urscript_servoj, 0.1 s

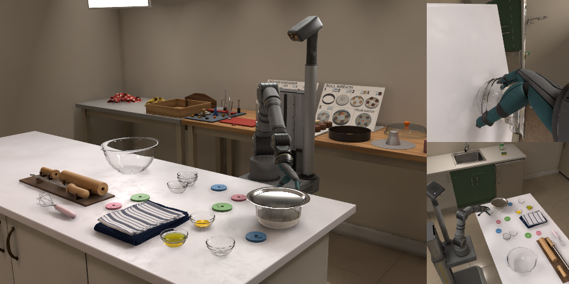R joints -41 15 2 108 0 7 -50, 451 349 29, 57 -9 -81, 16 99 0, 77, tips 14 -10 103, 20 83 106, 3 77 106. Torso joints 467. Base. Camera 1813 1171 614, -74 -62 -24, -64 77 -2
servoj([-0.7207, 0.2643, 0.0321, 1.8857, -0.0084, 0.1300, -0.8722])
rq_move(10)
set_thumb([0.014, -0.010, 0.103])
set_index([0.020, 0.083, 0.106])
set_middle([0.003, 0.077, 0.106])
set_torso([0.467])
set_base([0.000, 0.000, 0.0000])

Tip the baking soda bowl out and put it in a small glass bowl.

servoj([-0.7179, 0.2413, 0.0349, 1.8754, -0.0079, 0.1625, -0.8721])
rq_move(57)
set_thumb([0.015, 0.006, 0.106])
set_index([0.020, 0.077, 0.107])
set_middle([0.003, 0.072, 0.106])
